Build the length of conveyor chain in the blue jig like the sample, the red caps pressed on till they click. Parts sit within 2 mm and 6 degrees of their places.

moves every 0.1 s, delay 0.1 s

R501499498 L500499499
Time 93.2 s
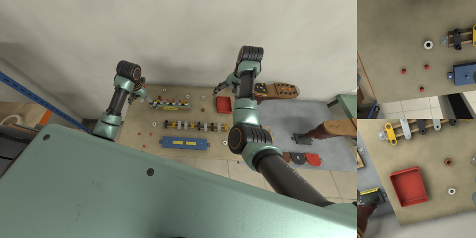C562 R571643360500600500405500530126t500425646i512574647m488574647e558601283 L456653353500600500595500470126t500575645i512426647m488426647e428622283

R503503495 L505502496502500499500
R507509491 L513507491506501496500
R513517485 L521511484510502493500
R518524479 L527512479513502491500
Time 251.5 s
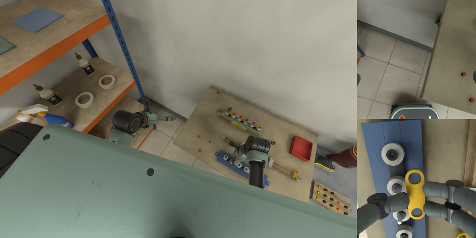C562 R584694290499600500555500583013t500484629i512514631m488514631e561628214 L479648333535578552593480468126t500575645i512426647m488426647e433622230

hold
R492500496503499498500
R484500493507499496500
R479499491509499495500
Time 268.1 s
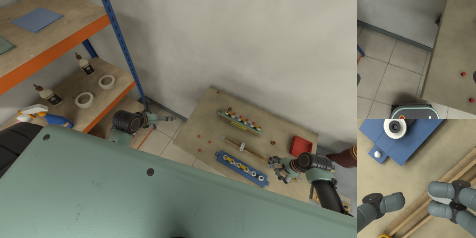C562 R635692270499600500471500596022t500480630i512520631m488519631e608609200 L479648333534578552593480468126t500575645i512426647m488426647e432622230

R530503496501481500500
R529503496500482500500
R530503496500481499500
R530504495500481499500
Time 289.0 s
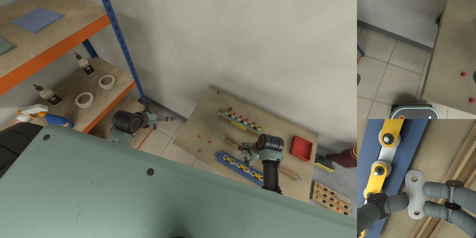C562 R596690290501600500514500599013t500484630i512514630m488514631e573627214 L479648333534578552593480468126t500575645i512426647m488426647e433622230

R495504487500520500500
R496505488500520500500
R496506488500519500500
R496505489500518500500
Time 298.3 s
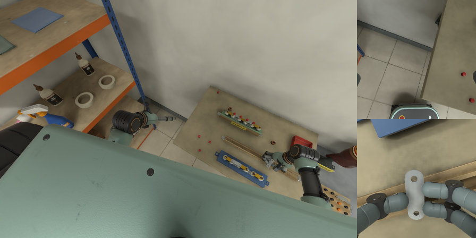C562 R633698281500600500437500578013t500483629i512513631m488514630e600617212 L479648333534578552593480468126t500575645i512426647m488426647e432622230

R488490494500520500500
R488490494500520500500
R488490494500520500500
R487490495500520500500
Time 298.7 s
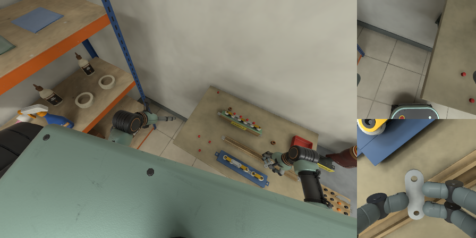C562 R628694278501600500466500594013t500484630i512514631m488514630e600616206 L479648333534578552593480468126t500575645i512426647m488426647e432622230

R487490495500520500500
R487492494500520501500
R487493494500520501500
R486495493500520500500
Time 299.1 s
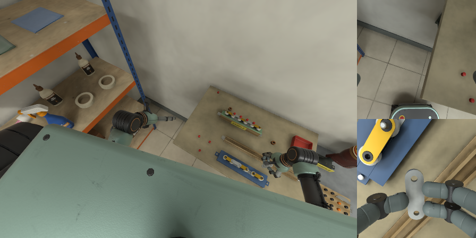C562 R623691276500600500493500600013t500484630i512514631m488514630e599616202 L479648333534578552593480468126t500575645i512426647m488426647e432622230

R486497493500520500500
R486499493500520500500
R485500494500521500500
R485503494500521500500
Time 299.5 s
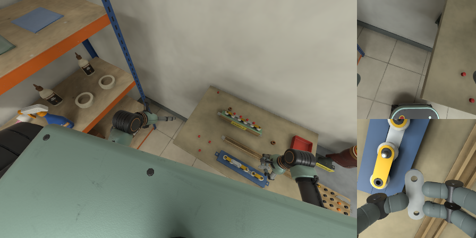C562 R617690274500600500522500598013t500484630i512514631m488514630e596616199 L479648333534578552593480468126t500575645i512426647m488426647e432622230

R486505494500520500500
R487507494500520500500
R489506495500518500500
R493503496500511500500
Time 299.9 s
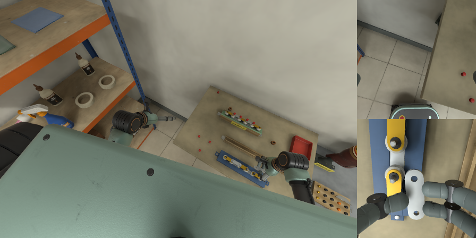C562 R612693272500600499549500587013t500484630i512514631m488514630e592618197 L479648333534578552593480468126t500575645i512426647m488426647e432622230

hold
hold
hold
hold
hold
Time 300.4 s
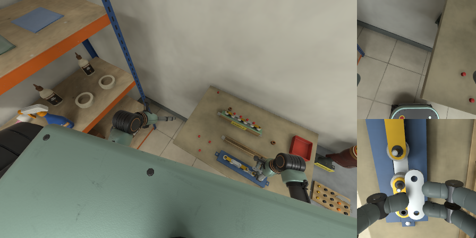C562 R611693271500600499554500584013t500484630i512514631m488514630e592618196 L479648333534578552593480468126t500575645i512426647m488426647e432622230

R500499500
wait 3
R492500499501501500500
R484499498
R479499497501501500500
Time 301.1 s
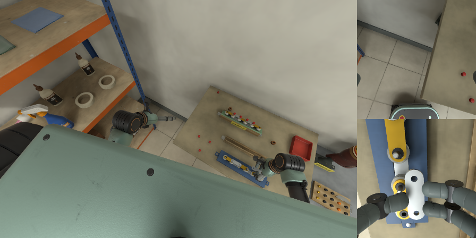C562 R608693271500600500555500584013t500484630i512514631m488514630e589618196 L479648333534578552593480468126t500575645i512426647m488426647e432622230

R480499497501501500500
R487501498
R495503499
R500504499
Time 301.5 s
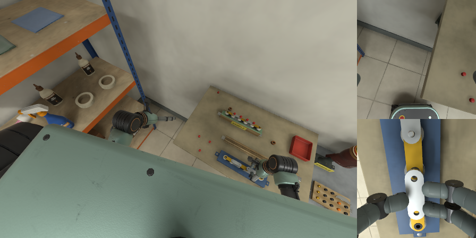C562 R603694271500600501556499583013t500484630i512514631m488514630e585620194 L480648333535578552593480468126t500575645i512426647m488426647e433622230

R500505500
R500506500
R499507500
R499505499
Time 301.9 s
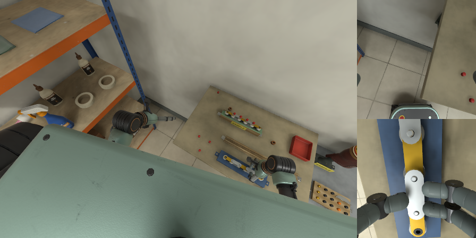C562 R603697271500600501556499583013t500484630i512514631m488514630e584620195 L479648333534578552593480468126t500575645i512426647m488426647e432622230

R499503499
R500501500
R500500500
hold
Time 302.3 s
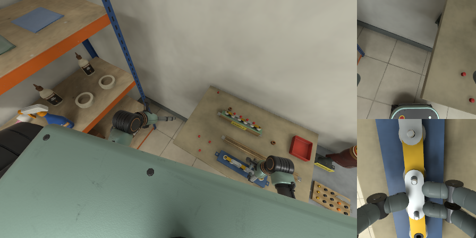C562 R603698271500600501556499583013t500484630i512514631m488514631e583621196 L479648333534578552593480468126t500575645i512426647m488426647e432622230

hold
Rt500503498i500497498m500498499
Rt500499500i500499500m500499500
Rt500498500i500502500m500502500
Rt500497500i500503500m500503500
Rt500496500i500506500m500505500
Rt500498500m500504500
Ri500503500
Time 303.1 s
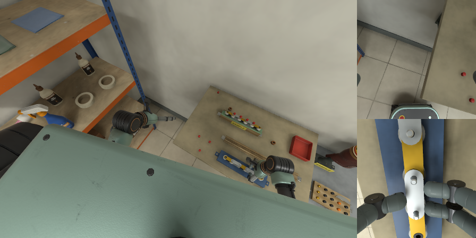C562 R603698271500600501556499583020t500480630i512517631m488517631e583620195 L479648333534578552593480468126t500575645i512426647m488426647e432622230

hold
R499495499m500501500
R499487499
R498482507
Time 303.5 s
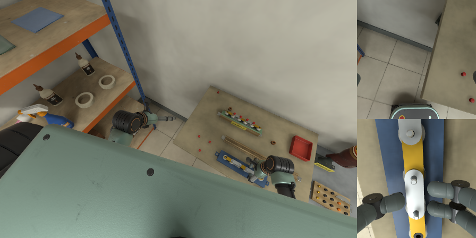C562 R603696271500600501556499583022t500480629i512519631m488519631e584620195 L479648333534578552593480468126t500575645i512426647m488426647e433622230

R494481521
R490485536
R488492544
R487500548
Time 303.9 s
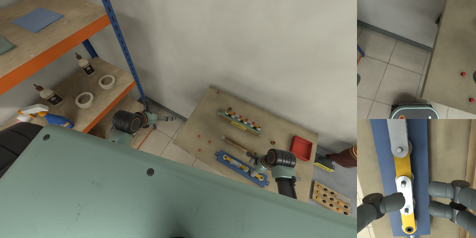C562 R600690281500600501556499583022t500480630i512519631m488519631e579625206 L479648333534578552593480468126t500575645i512426647m488426647e432622231

R486505548
R487510545
R488514541500500500500
R490515535
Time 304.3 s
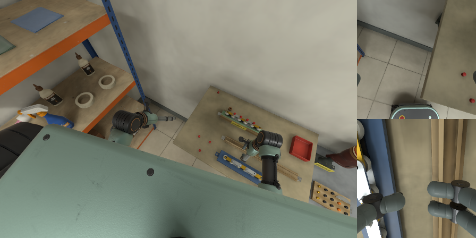C562 R596693299500600501556500583022t500480630i512519631m488519631e571628226 L479648333534578552593480469126t500575645i512426647m488426647e433622230

R493512526
R496507516
R498502506
hold
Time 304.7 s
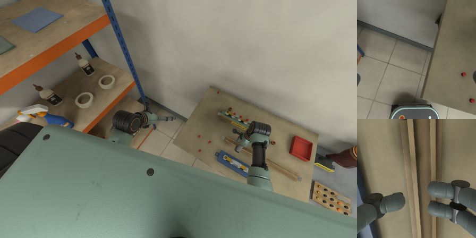C562 R593698309500600500556500583022t500480630i512519631m488519631e569627234 L479648333534578552593480469126t500575645i512426647m488426647e433622230

hold
hold
hold
B499501501
